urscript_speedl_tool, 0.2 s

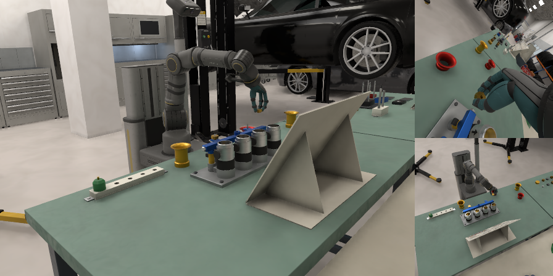R 191 249 1259, 0 100 -1, 73 0 68, 16, tips 13 23 104, 17 51 105, 3 53 105. Base. Camera 419, -1 28 96, 100 4 0

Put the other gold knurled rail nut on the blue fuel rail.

speedl(in_tool([-0.002, -0.180, 0.017, -0.01, 0.00, -0.82]), a=5)
rq_move(251)
set_thumb([0.000, 0.000, 0.000])
set_index([0.000, 0.000, 0.000])
set_middle([0.000, 0.000, 0.000])
set_base([0.000, 0.000, 0.00])
